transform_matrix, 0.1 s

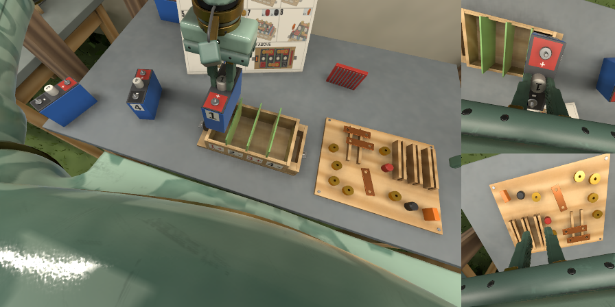R 371 -370 172, 0 0 -100, -1 100 0, 22. L 381 127 204, 0 0 -100, 0 100 0, 23. Base. Head 19 68. Camera 118 19 498, 36 12 -92, 32 -95 0
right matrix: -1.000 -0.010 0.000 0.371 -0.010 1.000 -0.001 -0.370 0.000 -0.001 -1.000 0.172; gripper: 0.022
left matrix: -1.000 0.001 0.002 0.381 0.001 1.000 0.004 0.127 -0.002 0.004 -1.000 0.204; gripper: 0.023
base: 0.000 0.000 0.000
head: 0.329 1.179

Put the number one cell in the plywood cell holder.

right matrix: -1.000 -0.010 0.002 0.370 -0.010 1.000 -0.001 -0.371 -0.002 -0.001 -1.000 0.172
left matrix: -1.000 -0.007 -0.006 0.381 -0.007 1.000 0.003 0.127 0.006 0.003 -1.000 0.198; gripper: 0.000
